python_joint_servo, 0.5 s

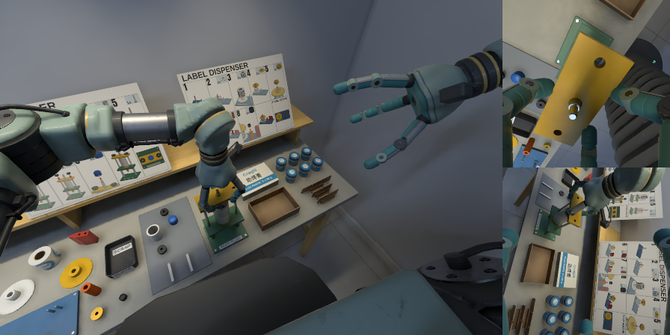R joints 27 126 -31 123 -23 56 146, 338 -330 1272, 38 71 -60, 90 -15 40, 142, tips 0 -82 147, 71 41 147, -71 41 147. L joints 94 4 -98 97 -117 102 -52, 424 -53 1039, -2 5 -100, -38 -92 -4, 60, tips 0 36 146, 39 -22 147, -31 -13 145. Torso joints 464. Base. Camera 100 -30 1499, 64 -23 -73, -34 -94 0
right.servo_j([0.465, 2.194, -0.545, 2.155, -0.395, 0.984, 2.548])
right.gripper.move(0.142)
right.move_thumb(0.000, -0.082, 0.147)
right.move_index(0.071, 0.041, 0.147)
right.move_middle(-0.071, 0.041, 0.147)
left.servo_j([1.647, 0.076, -1.707, 1.699, -2.047, 1.780, -0.901])
left.gripper.move(0.060)
left.move_thumb(0.000, 0.036, 0.146)
left.move_index(0.039, -0.022, 0.147)
left.move_middle(-0.031, -0.013, 0.145)
torso.move(0.464)
base.move(0.000, 0.000, 0.000)

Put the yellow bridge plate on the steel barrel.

left.servo_j([1.622, 0.074, -1.723, 1.698, -2.065, 1.760, -0.889])
left.gripper.move(0.043)
left.move_thumb(0.000, 0.029, 0.144)
left.move_index(0.022, -0.010, 0.143)
left.move_middle(-0.020, -0.014, 0.143)
